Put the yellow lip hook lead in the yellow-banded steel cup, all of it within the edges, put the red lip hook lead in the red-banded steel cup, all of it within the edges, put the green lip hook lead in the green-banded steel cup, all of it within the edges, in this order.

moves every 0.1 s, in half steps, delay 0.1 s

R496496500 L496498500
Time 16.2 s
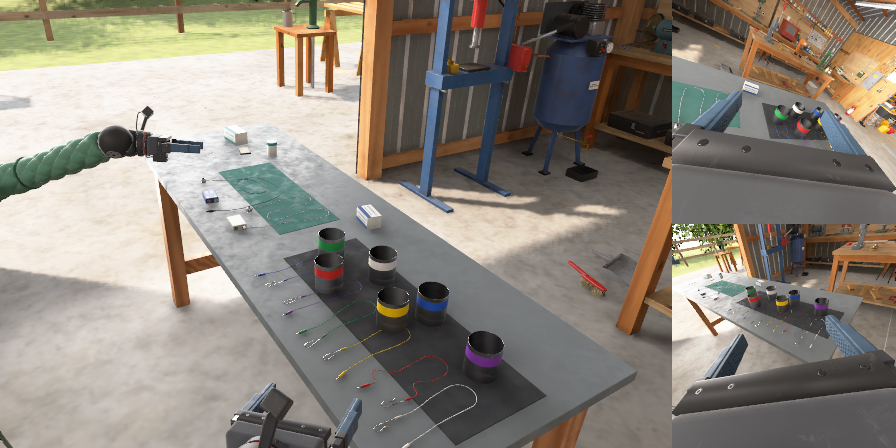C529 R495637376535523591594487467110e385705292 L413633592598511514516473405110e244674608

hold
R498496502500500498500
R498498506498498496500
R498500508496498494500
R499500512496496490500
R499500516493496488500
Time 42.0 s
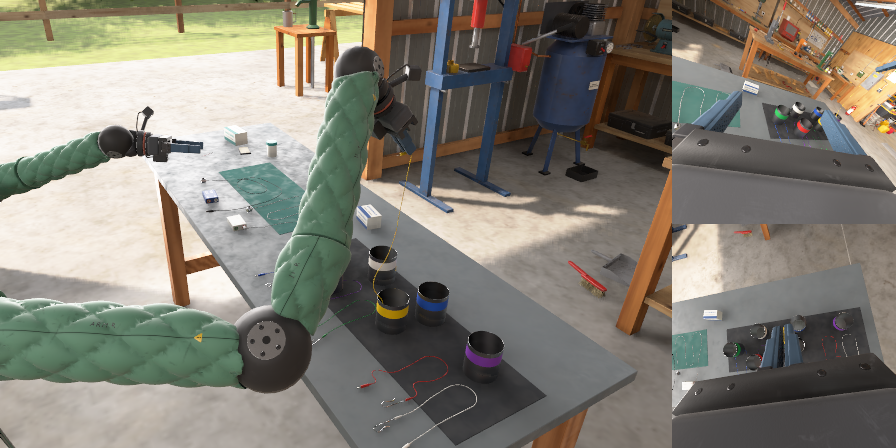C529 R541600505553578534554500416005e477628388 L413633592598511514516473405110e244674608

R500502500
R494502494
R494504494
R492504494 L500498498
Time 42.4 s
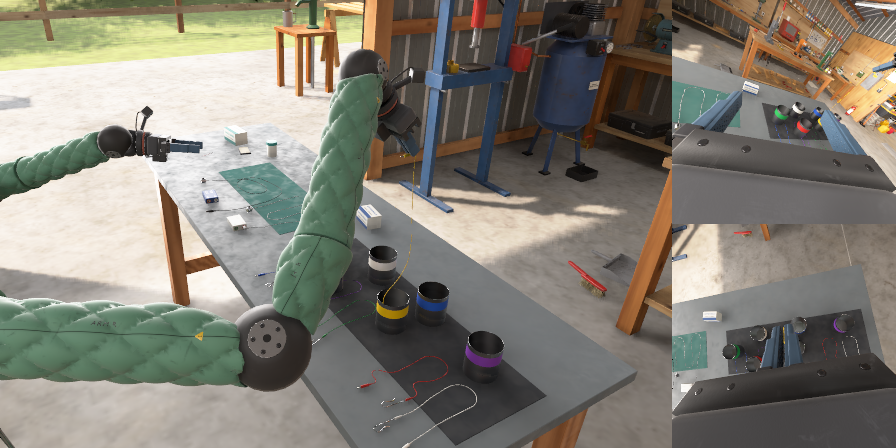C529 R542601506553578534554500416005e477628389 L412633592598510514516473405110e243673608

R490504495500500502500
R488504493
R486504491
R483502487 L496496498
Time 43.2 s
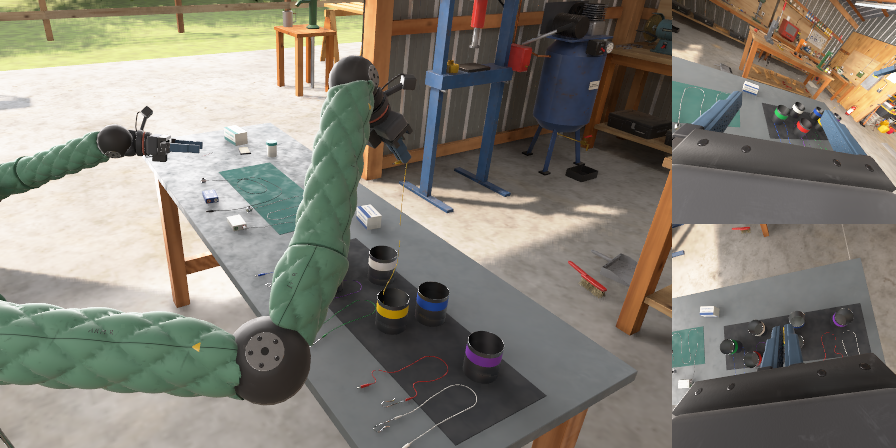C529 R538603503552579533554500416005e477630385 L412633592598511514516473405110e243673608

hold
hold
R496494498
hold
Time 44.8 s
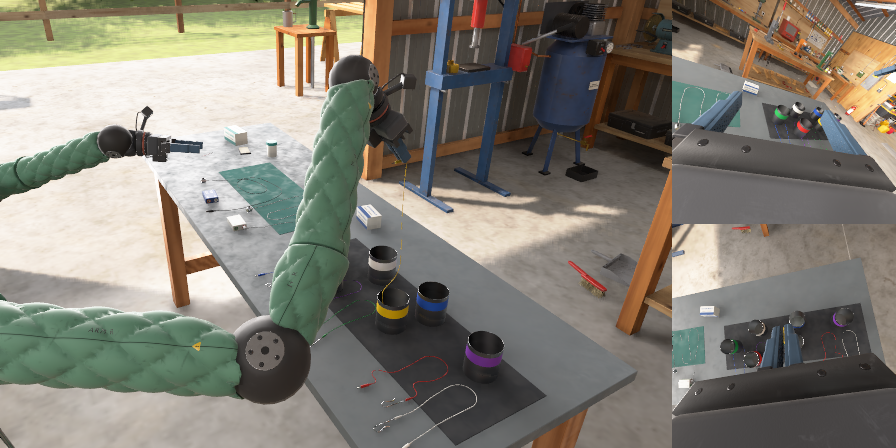C529 R538603503552579533554500416005e477630385 L412633592598511514516473405110e243673608

hold
hold
hold
hold
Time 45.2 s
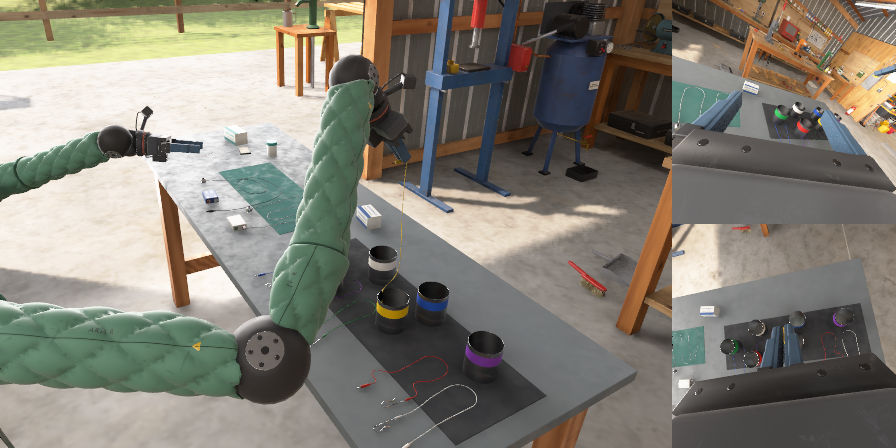C529 R538603503552579533554500416005e477630385 L412633592598511514516473405110e243673608

hold
hold
hold
hold
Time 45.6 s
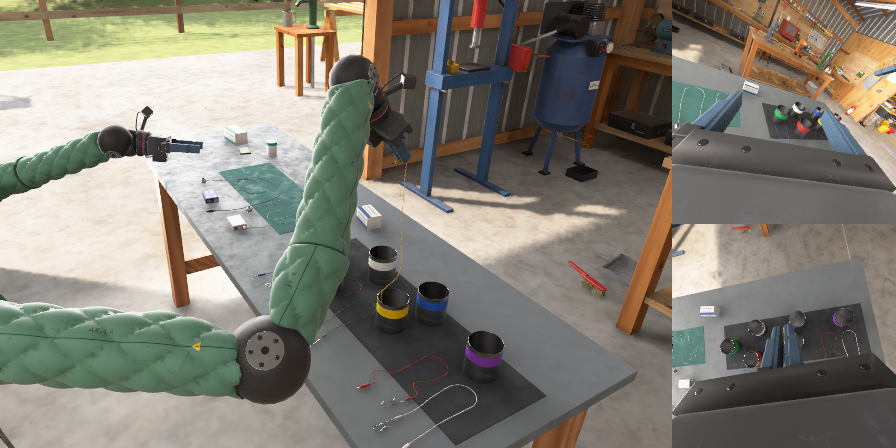C529 R538603503552579533554500416005e477630385 L412633592598511514516473405110e243673608

hold
hold
hold
hold
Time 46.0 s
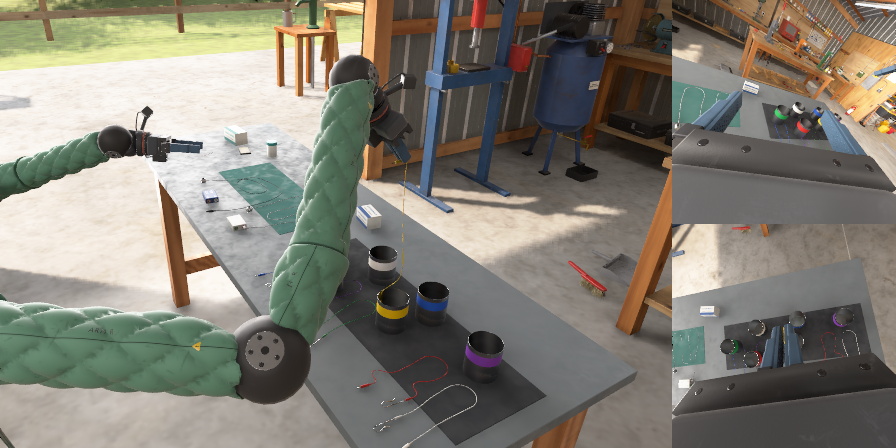C529 R538603503552579533554500416005e477630385 L412633592598511514516473405110e243673608

hold
R494500496
R492506494502500502500
R492508492
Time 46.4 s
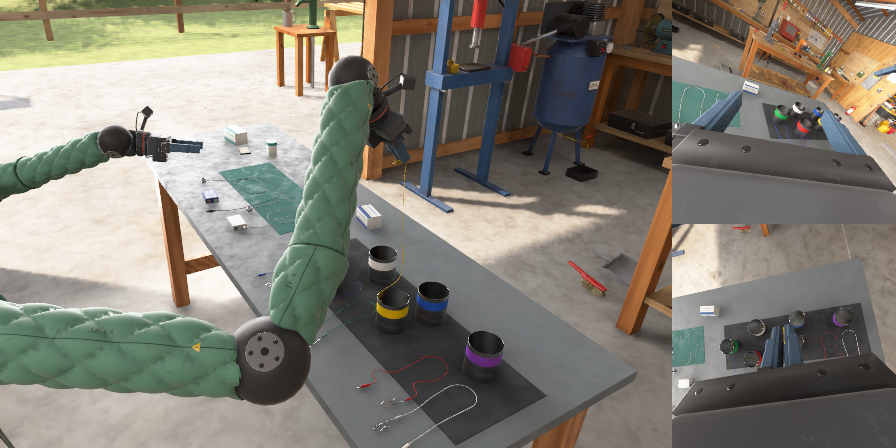C529 R537604503552579533554500416005e477630385 L412633592598511514516473405110e243673608

R492510492
R492514494
R494516496498500500500
R496516496
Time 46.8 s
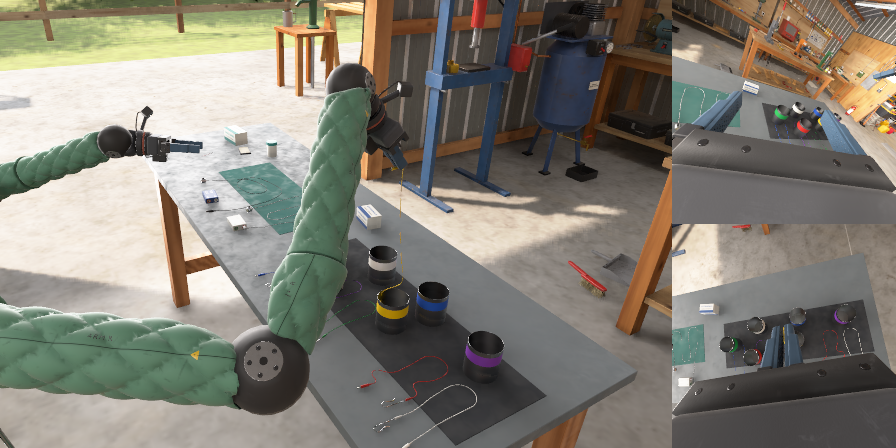C529 R536607502551579534554501416005e477632382 L412633592598511514516473405110e243673608

R496518498
R498522498
R498524498
R500530500
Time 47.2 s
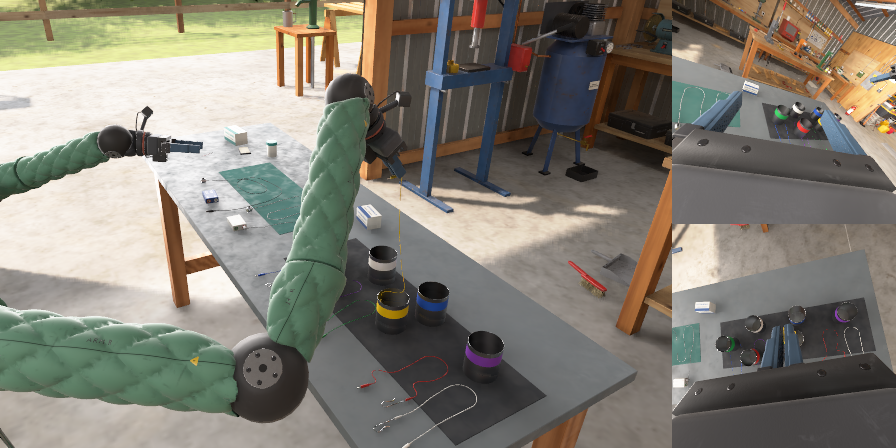C529 R536612502551579533554500416005e476634381 L412633592598511514516473405110e243673608

R500534502
R500540502
R500550502
R502560502
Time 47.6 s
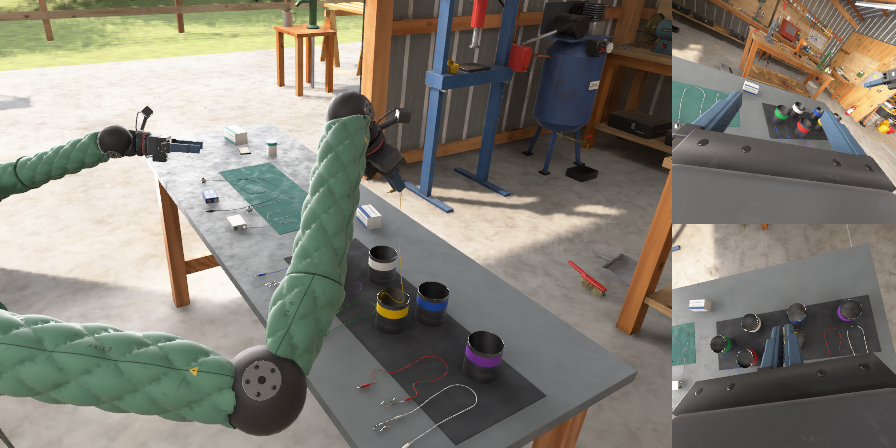C529 R536621502551579533554500416005e476638379 L412633592598511514516473405110e243673608

R502566502
R500578500
R498580500
R498584500
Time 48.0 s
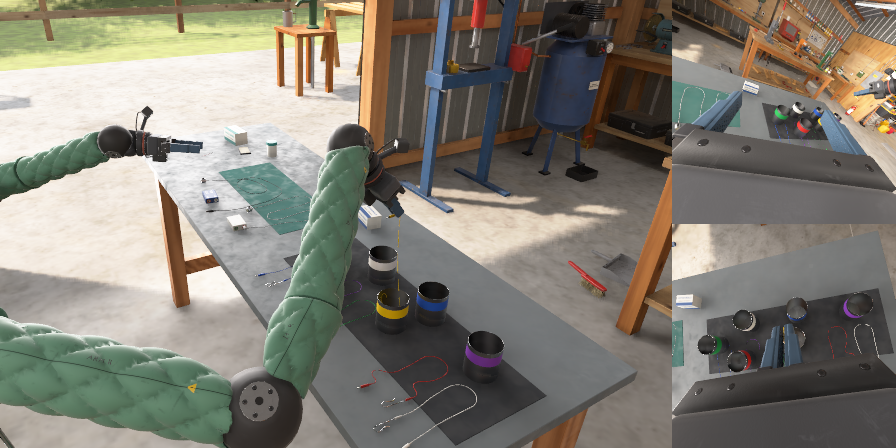C529 R537637503551579533554500416005e475645376 L412633592598511514516473405110e243673608

R498588500
R498590498500498502500
R498590498
R500588500498500504500
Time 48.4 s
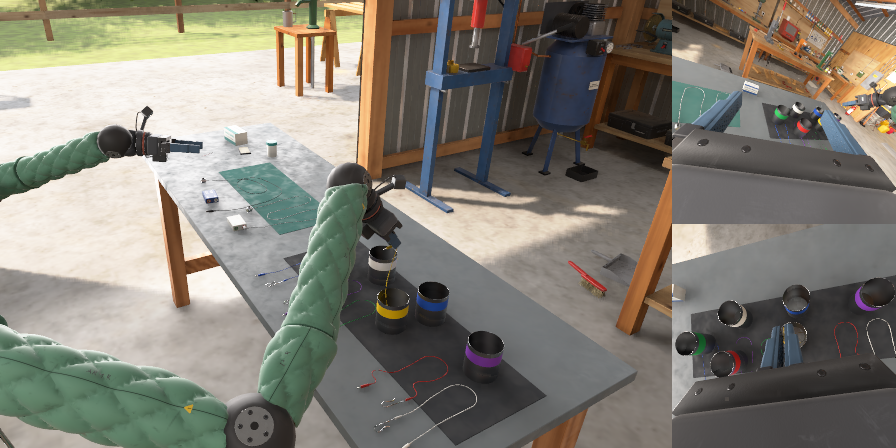C529 R537654503551579533555500416005e472653371 L412633592598511514516473405110e243673608

R502590502494500508500
R504590506494500508500
R508590508494500508500
R510588507494500508500
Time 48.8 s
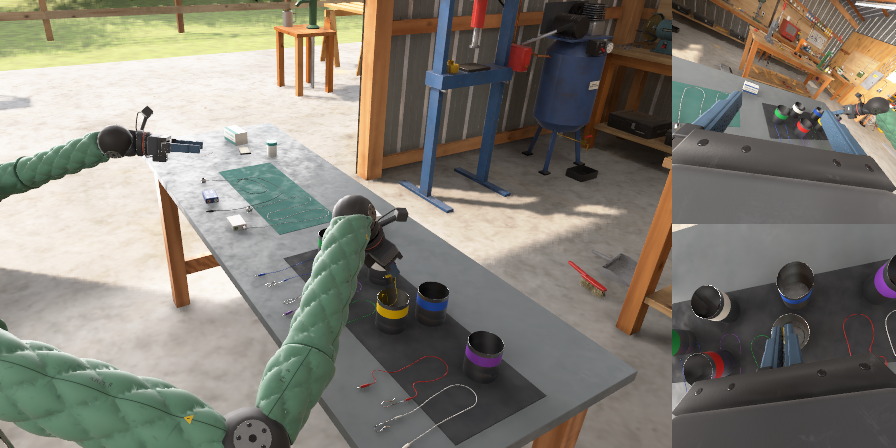C529 R538676504546583531555500416005e471660371 L413633592598511514516473405110e243673608

R510578507494500508500
R508566506
R504550504498500502500
R502532504
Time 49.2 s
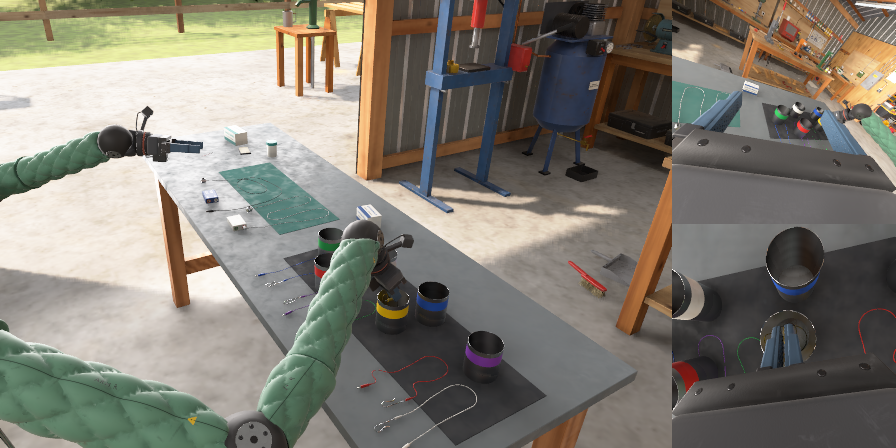C529 R541693506542586528555500416005e469665375 L413633592598511514516473405110e243673608

R502518502
R500508500
hold
hold
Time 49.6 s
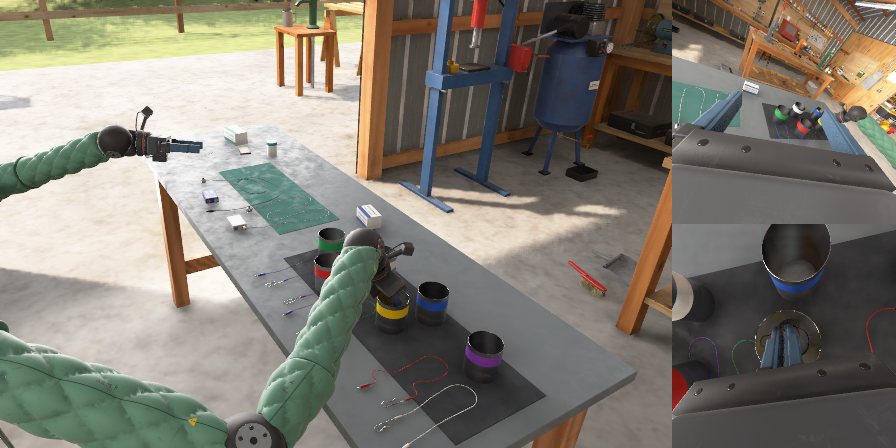C529 R541698506542587528555500416005e469667375 L412633592598511514516473405110e243673608

hold
hold
R498496498500500500510
hold
hold
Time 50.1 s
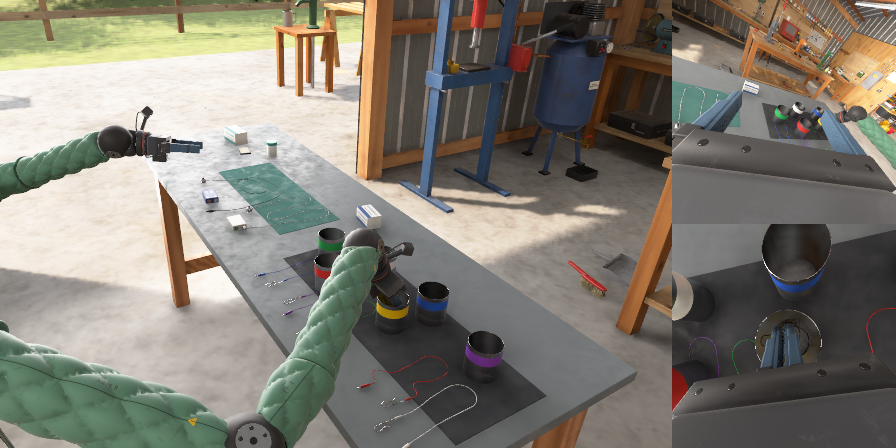C529 R541697506542587528555500416005e469667375 L412633592598511514516473405110e243673608

hold
R500490500
R500480500
R498460498
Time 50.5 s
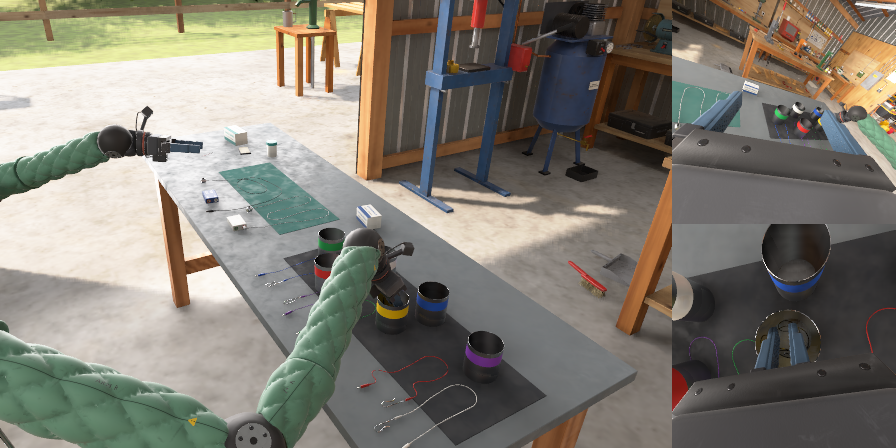C529 R542697506542587528555500416015e469667376 L412633592598511514516473405110e243673608

R496438496
R487430479500504498500
R469442449502508498500
R456468424502510498500
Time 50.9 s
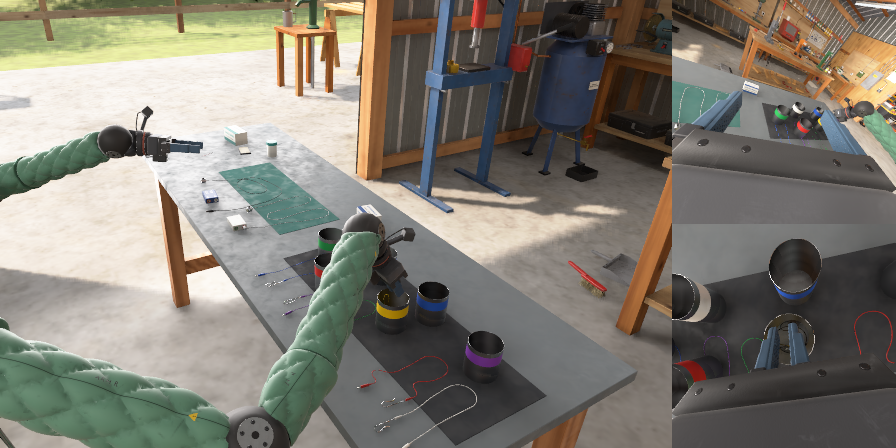C529 R541686504542586527554500416015e470663374 L413633592598511514516473405110e243673608

R449490406502512498500
R445504405502512496500 L500498498
R445510407502512496500
R445510407502512498500 L500498500
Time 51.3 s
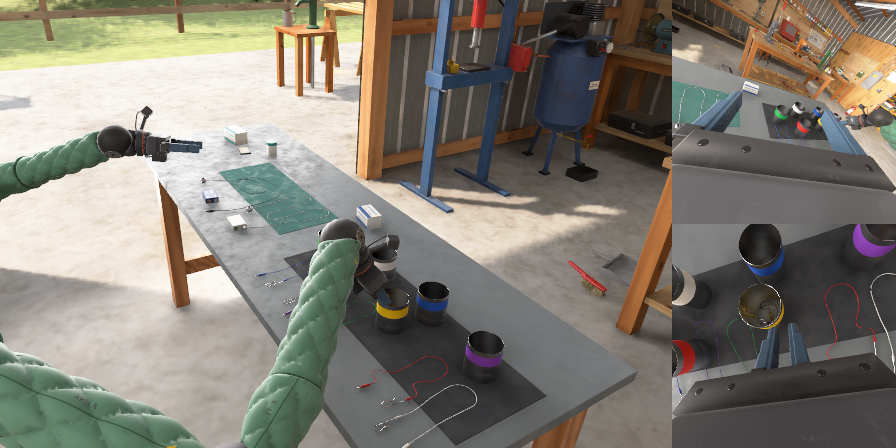C529 R532683489546585525548500412015e467661355 L412633592598510514516473405110e243673608

R445510407500512498500
R445510405500512498500
R445510407502512498500
R450508412502512498500
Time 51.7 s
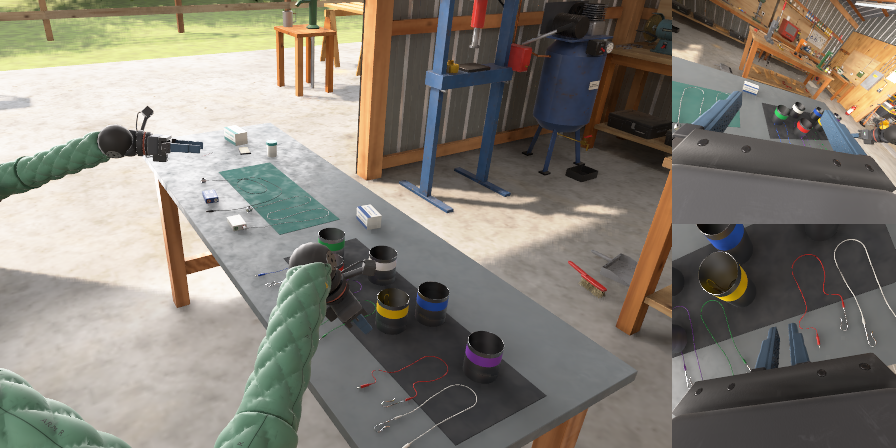C529 R519685467551583521539500408015e460656333 L413633592598511514516473405110e244673608

R454506422500510498500
R463506440500508498500
R476502461
R487500479500502500500
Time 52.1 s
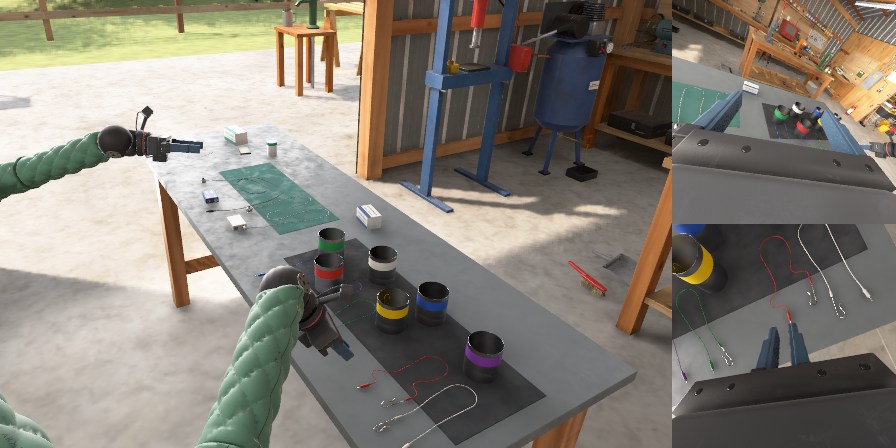C529 R510687450554582518532500405015e452648317 L413633592598511514516473405110e244674608

R492498490500502500500
L496498500
hold
hold
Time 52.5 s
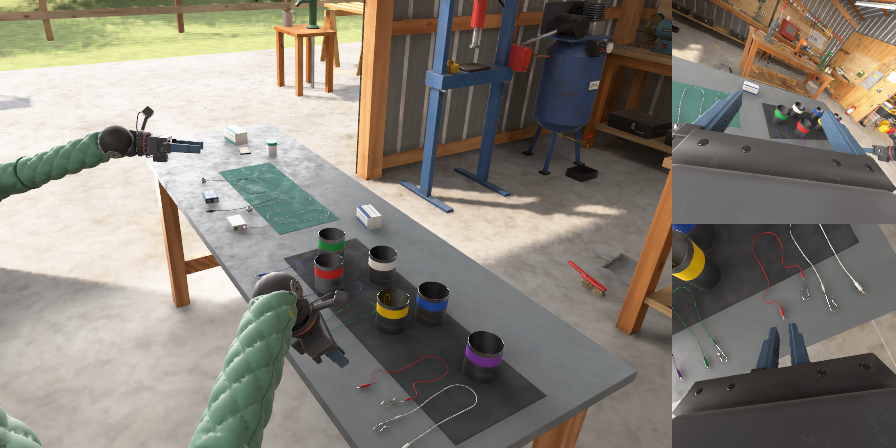C529 R508688447555582518531500405015e451646314 L413633592598511514516473405110e244674608

R504504502500500500509
R514516507
R529536515500498500500 L498498500
R541552522500496500500
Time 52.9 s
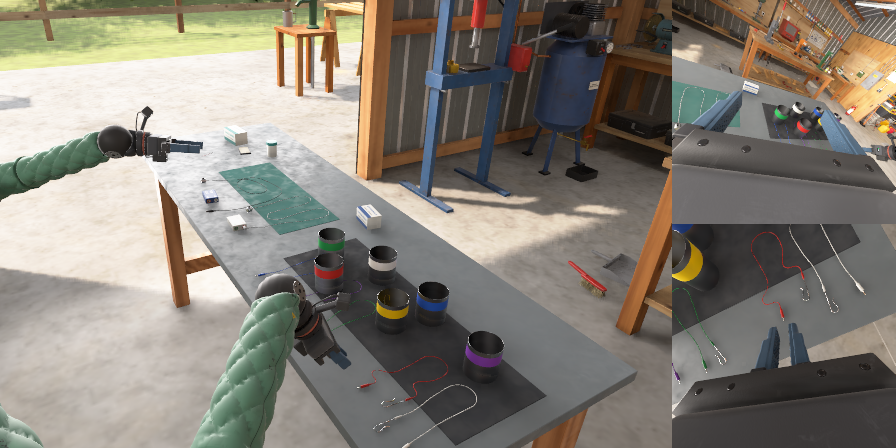C529 R510690448555582518530500405020e451647315 L412633592598511514516473405110e244674608

R549562524
R547560522500498498500
R533552516e514530535
R518538509e509522526
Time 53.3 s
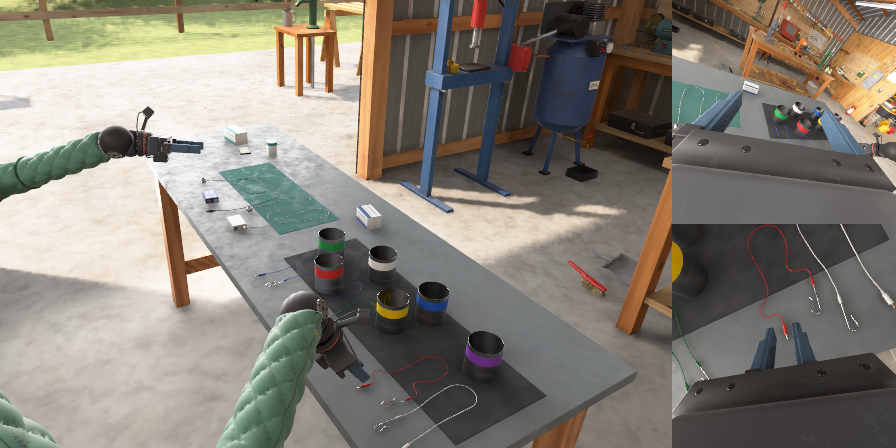C529 R520703452554582519532500405024e453654321 L413633592598511514516473405110e244674608

R508522502
R500516500
hold
R496500500
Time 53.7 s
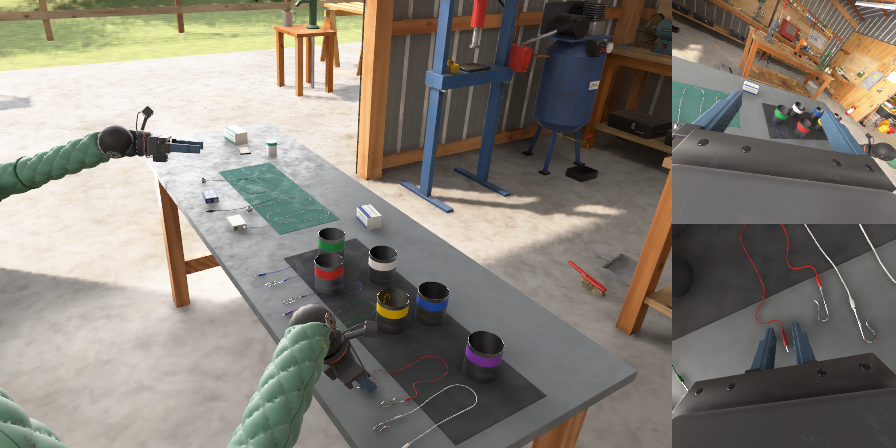C529 R523710454554582519533500406024e454657323 L413633592598511514516473405110e244674608

hold
hold
R498496500500500500476 L496496500
hold
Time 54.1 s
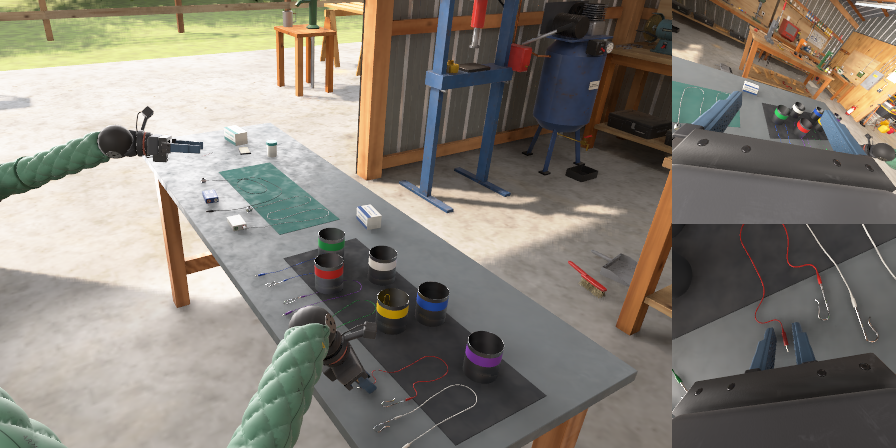C529 R523710454555582519533500406024e454657323 L413633592598511514516473405110e244674608

hold
hold
hold
hold
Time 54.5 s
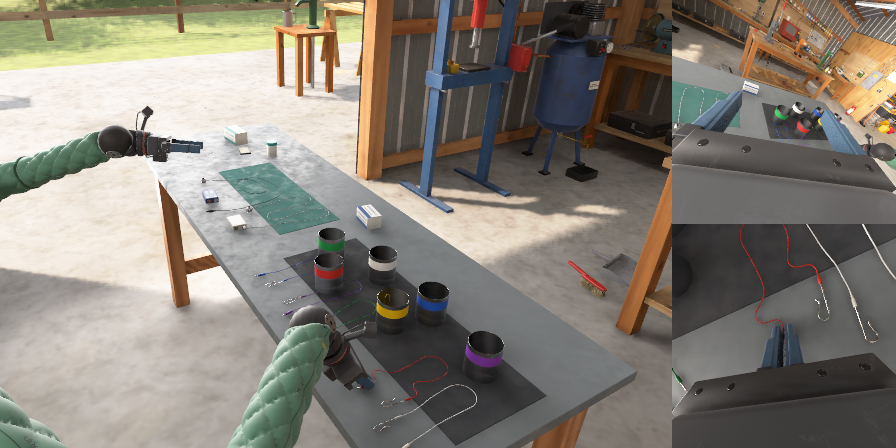C529 R523710454554582519533500406005e454657323 L413633592598511514516473405110e244673608

hold
hold
R498486500
R498470500498500500500
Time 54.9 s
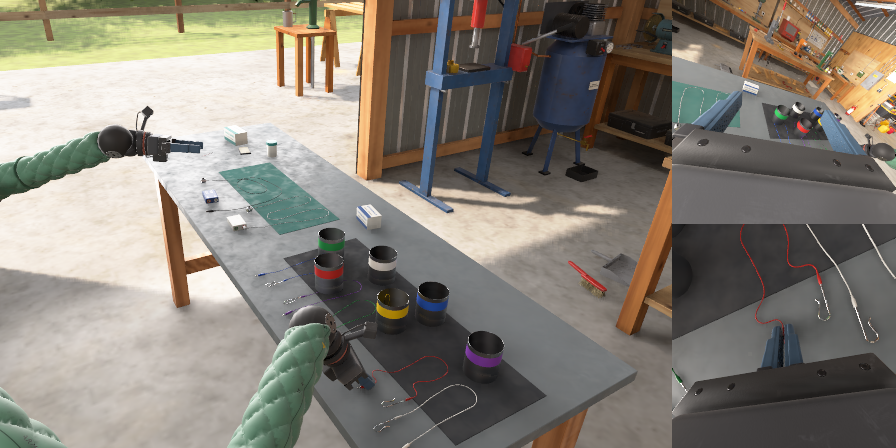C529 R523710454554582519533500406005e454657323 L413633592598511514516473405110e244673608

R498444498
R500422496
R506404492500498500500
R509394488
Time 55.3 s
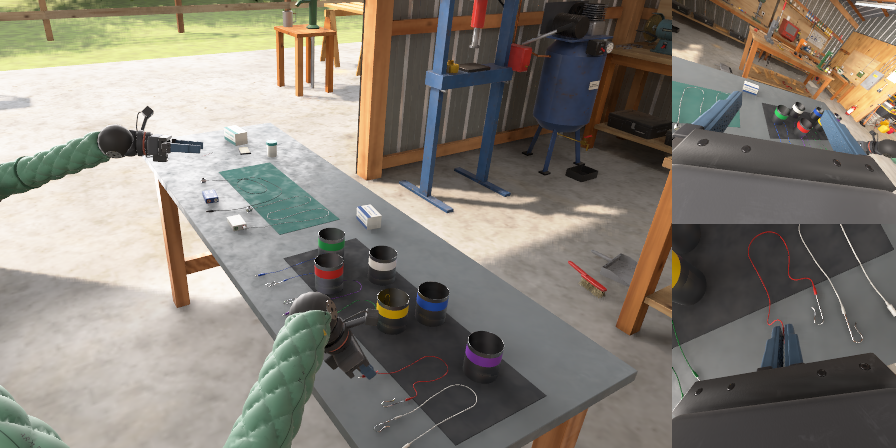C529 R523700453554582518533499406005e454654323 L413633592598511514516473405110e244673608

R511388485500498500500
R511388485500498500500
R513390483500498500500
R513392483500496500500
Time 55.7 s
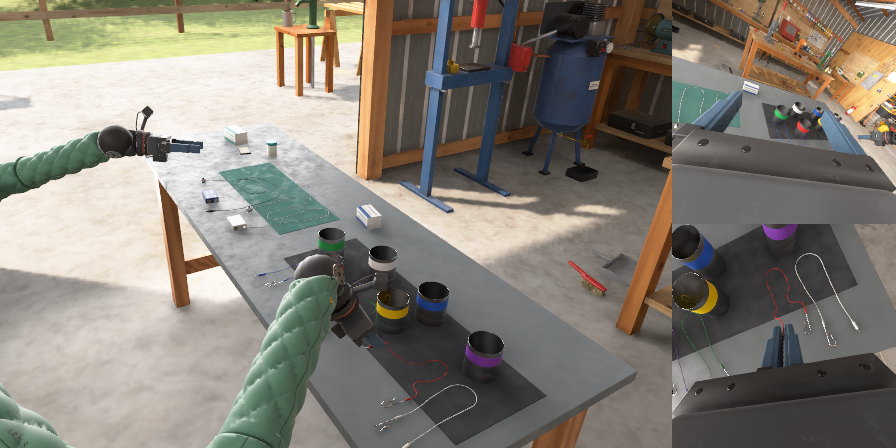C529 R526677450554582519534500406005e455647321 L413633592598511514516473405110e244673608

R513390483
R511390483500498498500
R511386483500496498500
R511390483
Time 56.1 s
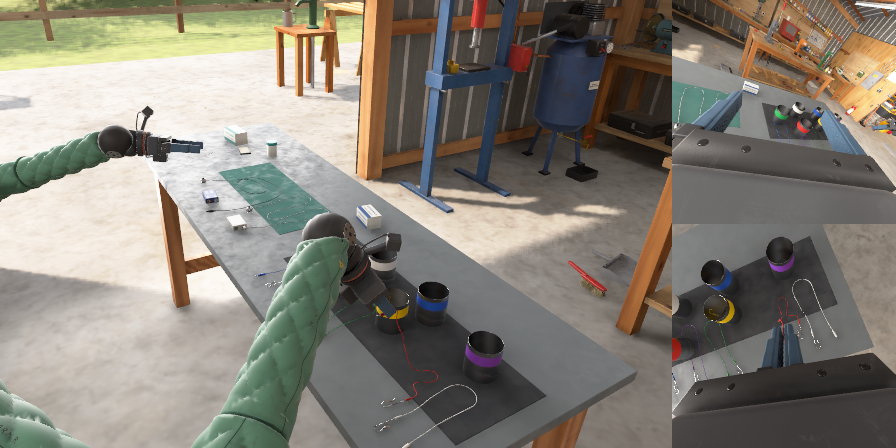C529 R529655447554582521536500407005e456641321 L413633592598511514516473405110e244673608

R513388483500496500500
R511388485
R509390488500496498500
R506390492
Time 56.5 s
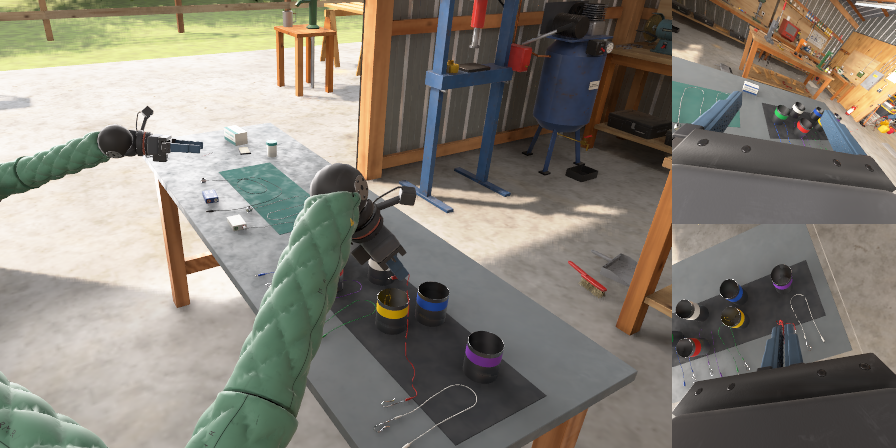C529 R532631443553582522539500408005e459637324 L413633592598511514516473405110e244673608

R502388496500498498500e526476545
R498390500502496498500e526478549
R496392500504496494500e524478547
R494396502504496492500
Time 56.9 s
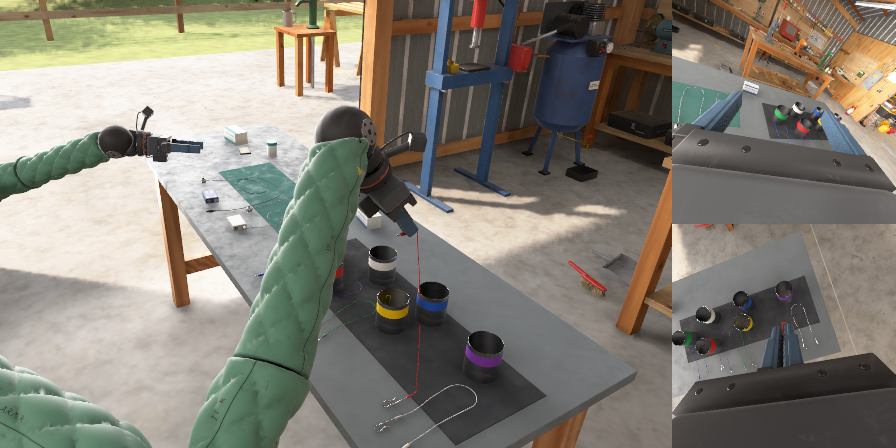C529 R534608442553581524542500409005e463632331 L413633592598511514516473405110e244673608

R494404506504498492500
R491412514504498492500
R489418523504496492500
R486420531504496492500
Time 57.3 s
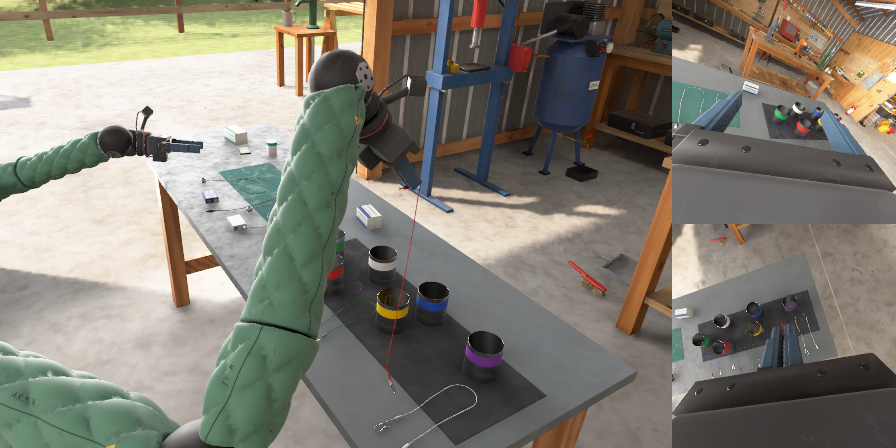C529 R533588443557578527544500410005e467627339 L413633592598511514516473405110e244674608

R484426537504496492500
R480434545504496492500
R477450553
R475466561502498496500
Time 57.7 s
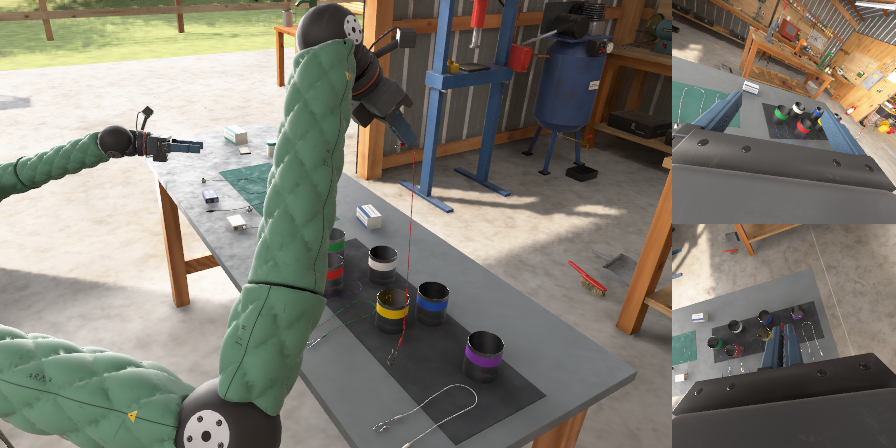C529 R530573451560574531547500412005e471622350 L413633592598511514516473405110e244674608

R471482570500496498500e512474549
R470494578500496500500e510472546
R466494582502496500500
R464498590502496498500
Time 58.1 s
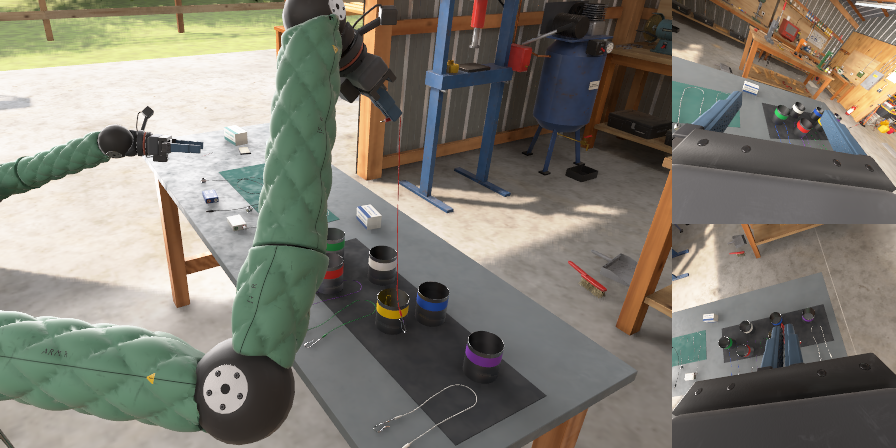C529 R525569466560573533548499413005e473616360 L413633592598511514516473405110e244674608

R463498598500496498500
R461498602500496500500
R461496604500496500500
R461496602
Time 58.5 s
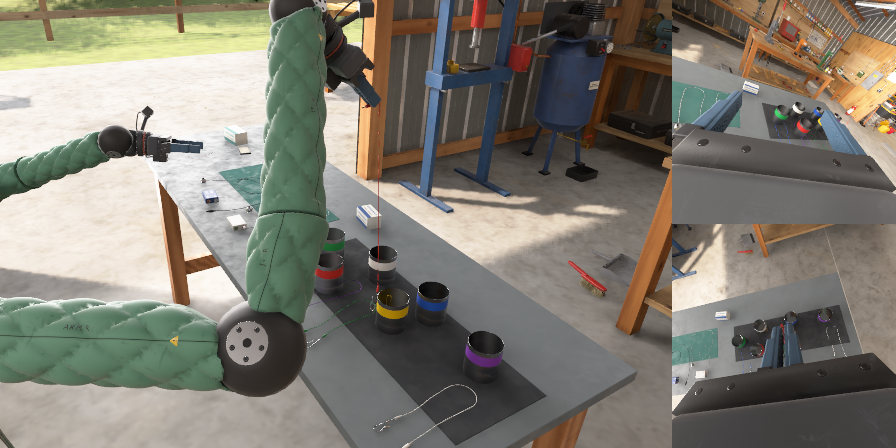C529 R518569487559572535551500414005e476614376 L413633592598511514516473405110e244674608

R461496600502496498500
R461496600502496498500
R465496592502496500500
R466496586502496500500
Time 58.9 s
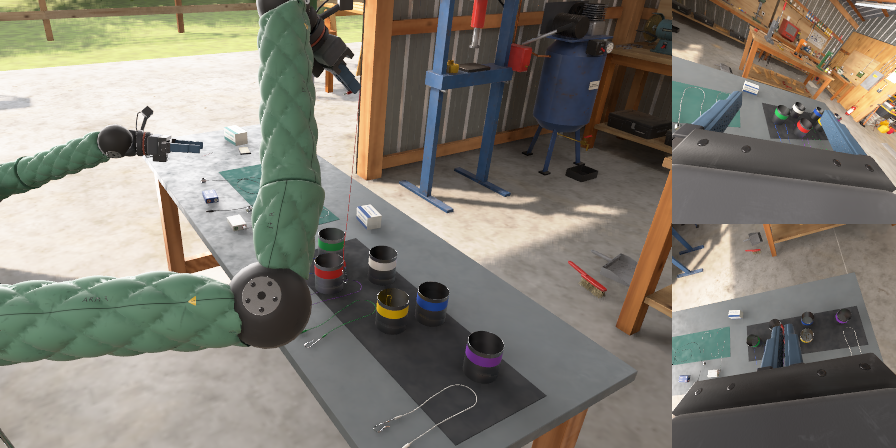C529 R510569509559572536553499415005e477612394 L413633592598511514516473405110e244674608

R470498578500496500500
R473498569500496498500
R477498561
R479498553502496500500
